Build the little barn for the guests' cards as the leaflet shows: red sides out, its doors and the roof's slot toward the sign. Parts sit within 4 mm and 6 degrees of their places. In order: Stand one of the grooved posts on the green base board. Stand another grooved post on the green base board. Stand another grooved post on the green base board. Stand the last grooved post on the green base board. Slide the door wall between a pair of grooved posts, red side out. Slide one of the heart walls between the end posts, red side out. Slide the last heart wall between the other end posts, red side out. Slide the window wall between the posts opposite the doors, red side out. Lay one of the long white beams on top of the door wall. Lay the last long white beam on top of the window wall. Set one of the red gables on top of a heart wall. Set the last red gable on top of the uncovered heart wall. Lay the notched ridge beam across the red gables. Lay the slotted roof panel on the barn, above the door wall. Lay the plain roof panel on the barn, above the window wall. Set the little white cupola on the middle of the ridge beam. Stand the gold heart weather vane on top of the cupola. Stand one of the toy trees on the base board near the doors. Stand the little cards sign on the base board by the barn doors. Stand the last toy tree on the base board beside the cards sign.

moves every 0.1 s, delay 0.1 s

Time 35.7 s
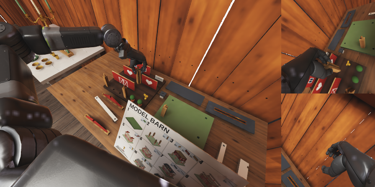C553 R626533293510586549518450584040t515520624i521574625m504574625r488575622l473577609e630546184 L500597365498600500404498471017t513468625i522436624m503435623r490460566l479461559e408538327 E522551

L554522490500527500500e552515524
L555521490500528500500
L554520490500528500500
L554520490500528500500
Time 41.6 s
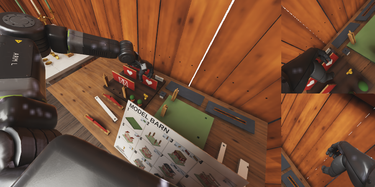C553 R626533293510587549518450585040t515520624i521574625m504574625r488575622l473577609e630546184 L506611369499600498424498435036t515479625i524428625m506428625r490460566l479461559e419535332 E522551

L459499512500469500500
L460499512500469500500
L459500512500469500500
L459500512501468500500e487502492
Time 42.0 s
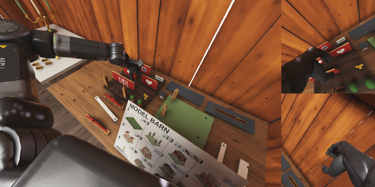C553 R626533293510586549518450584040t515520624i521574625m504574625r488575622l473577609e630546184 L490611374500600498459498409036t515479625i524428625m506428625r490460566l479461559e409537327 E522551

L459500512501468501500e489500493
L459499512500469501500e491501494
L459500511500469501500e493501495
L459499511500469500500
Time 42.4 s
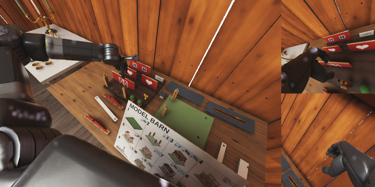C553 R626533293510587549518450585040t515520624i521574625m504574625r488575622l473577609e630546184 L473611379501600499501499400036t515479625i524428625m506428625r490460566l479461559e404538324 E522551

L460500512500469501500
L460500512500469501500
L460500512500469501500
L459500511500469501500e500500500
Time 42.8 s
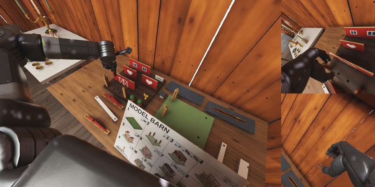C553 R626533293510586549518450584040t515520624i521574625m504574625r488575622l473577609e630546184 L457610383501600500543499410036t515479625i524428625m506428625r490460566l479461559e402538323 E522551

L460501511500470501500e501500501
L465504510500473501500e504500503
L472508508500478501500
L482509506500486501500
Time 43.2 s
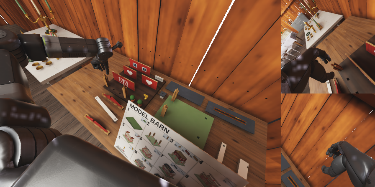C553 R626533293510587549518450585040t515520624i521574625m504574625r488575622l473577609e630546184 L441612388500600500577500436036t515479625i524428625m506428625r490460566l479461559e403539323 E522551

L491508503500493500500
L496505501500497500500
hold
hold
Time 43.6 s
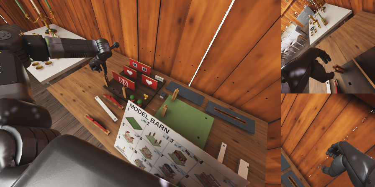C553 R626533293510586549518450584040t515520624i521574625m504574625r488575622l473577609e630546184 L439615388500600500581500441036t515479625i524428625m506428625r490460566l479461559e403540324 E522551

hold
L501502501
L502506502501501500500
L502513502
L501519501500501500500e501513503
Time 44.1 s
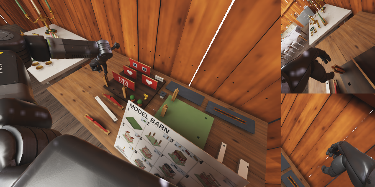C553 R626533293510586549518450584040t515520624i521574625m504574625r488575622l473577609e630546184 L439617389500600501580500441036t515479625i524428625m506428625r490460566l479461559e404541325 E522551

L501522501
L500523500
L500519500
L500514500
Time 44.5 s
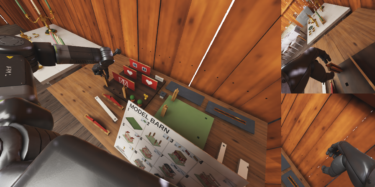C553 R626533293510586549518450585040t515520624i521574625m504574625r488575622l473577609e630546184 L439626389500600500580500440036t515479625i524428625m506428625r490460566l479461559e405546326 E522551

L500507500
hold
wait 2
Lt501491501i498504501m498504501
Lt501488499i498508498m498508497
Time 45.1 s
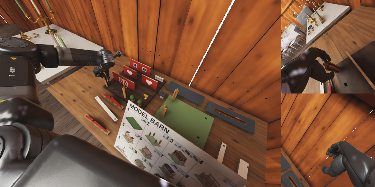C553 R626533293510586549518450585040t515520624i521574625m504574625r488575622l473577609e630546184 L439628389500600500580500440036t515479625i524428625m506428625r490460566l479461559e406547326 E522551

Lt501487499i498508498m498508497
Lt502485497i499508498m499508497
Lt502487498i500507499m500507498
Lt501484496m500507497
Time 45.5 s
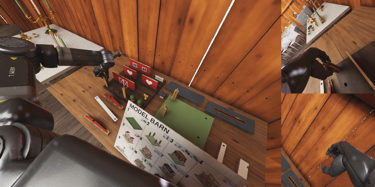C553 R626533293510586549518450585040t515520624i521574625m504574625r488575622l473577609e630546184 L439628389500600500580500440018t516468625i522435624m504435623r490460566l479461559e406547326 E522551

Lt500484496i500507498m500508497
Lt499484496
Lt498483495
Lt497483495
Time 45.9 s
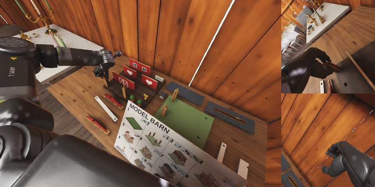C553 R626533293510586549518450585040t515520624i521574625m504574625r488575622l473577609e630546184 L439628389500600500580500440016t516467625i522435625m503436623r490460566l479461559e406547326 E522551

hold
hold
hold
hold
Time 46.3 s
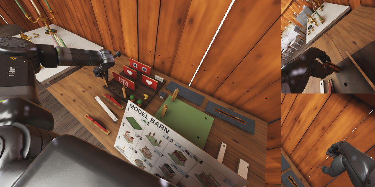C553 R626533293510586549518450585040t515520624i521574625m504574625r488575622l473577609e630546184 L439628389500600500580500440016t514467625i522435625m503436624r490460566l479461559e406547326 E522551

L499500500
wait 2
L499496500
L499491500
L500482500
L502476500500501500500
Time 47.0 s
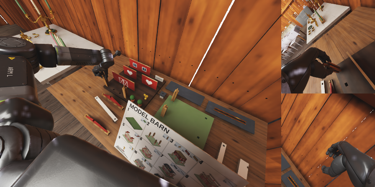C553 R626533293510587549518450585040t515520624i521574625m504574625r488575622l473577609e630546184 L439625389500600500580500440016t514466625i522435625m503435624r490460566l479461559e405546325 E522551

L508471498500505500500
L517469495500509500500
L530469492500516500500e501486499
L540470490500522500500e503485500
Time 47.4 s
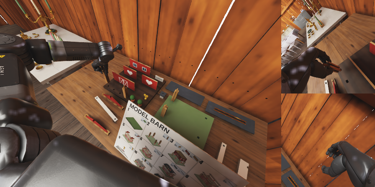C553 R626533293510586549518450585040t515520624i521574625m504574625r488575622l473577609e630546184 L444615388500600500575500433016t514467625i522435624m503435624r490460566l479461559e403544324 E522551

L547470488500526500500e506486502
L550471487500527500500e507489503
L552473487500528500500e511487505
L552477486499529500500
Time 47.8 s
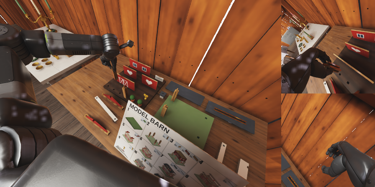C553 R626533293510586549518450584040t515520624i521574625m504574625r488575622l473577609e630546184 L462603383500600500547500412016t514467625i522435624m503435624r490460566l479461559e405538325 E522551

L553480486499530500500
L553484486499530500500
L553486487500530499500e518491508
L553488486500529499500e519490508
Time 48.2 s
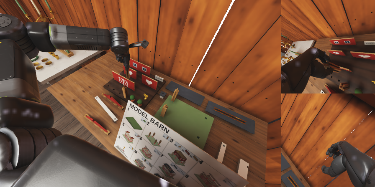C553 R626533293510586549518450585040t515520624i521574625m504574625r488575622l473577609e630546184 L484596378499600500507500400016t514467625i522435624m503435624r490460566l479461559e411534328 E522551

L551489487500528499500
L547491488499526500500
L535493491500520500500
L523494494500513499500
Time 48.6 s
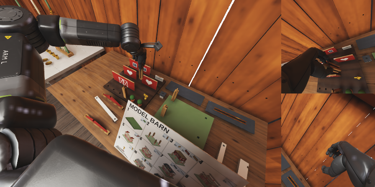C553 R626533293510587549518450585040t515520624i521574625m504574625r488575622l473577609e630546184 L505592372499600500468499405016t514467625i522435624m503435624r490460566l479461559e420531332 E522551

L510497497500507499500
L503498499
hold
hold
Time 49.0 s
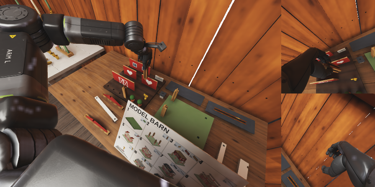C553 R626533293510586549518450585040t515520624i521574625m504574625r488575622l473577609e630546184 L508591371500600500462499408016t514467625i522435624m503435624r490460566l479461559e422531332 E522551

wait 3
L498499500
hold
L498499500
hold
hold
B500502497
B500507487
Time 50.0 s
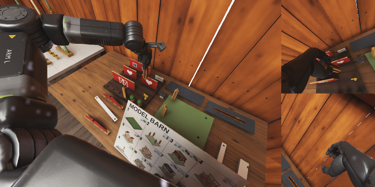C553 R626533293510586549518450584040t515520624i521574625m504574625r488575622l473577609e629546184 L508591371499600500462499408016t514467625i522435624m503435624r490460566l479461559e421531332 E522551

B501514472
B502521458
B502527445
B503531437
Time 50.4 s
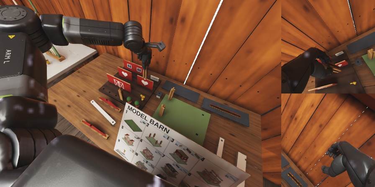C552 R625533293510586549518450584040t515520624i521574625m504574625r488575622l473577609e631546187 L507591372500600500462500408016t514467625i522435624m503435624r490460566l479461559e419531330 E522551

B504535430
B504536428
B503536426
B503534430
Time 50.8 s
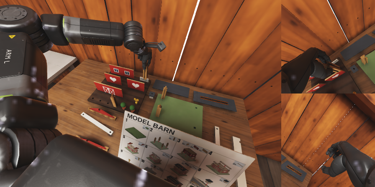C553 R626533293510586549518450584040t515520624i521574625m504574625r488575622l473577609e630546184 L508591371500600499462499408016t514467625i522435624m503435624r490460566l479461559e422531332 E522551

B503531437
B503527446
B502521458
B501514471
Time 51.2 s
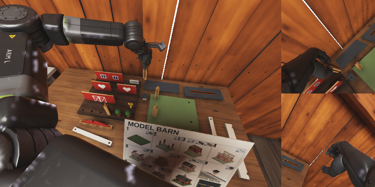C553 R626533293511586549518450584040t515520624i521574625m504574625r488575622l473577609e632546185 L508591371500600500462499408016t514467625i522435624m503435624r490460566l479461559e422531330 E522551

B500506486
hold
hold
L501499499
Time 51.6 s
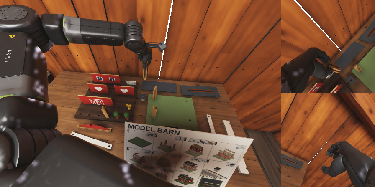C553 R626533293510586549518450585040t515520624i521574625m504574625r488575622l473577609e630546184 L508591371500600499462499408016t514467625i522435624m503435624r490460566l479461559e422531332 E522551

hold
hold
hold
hold
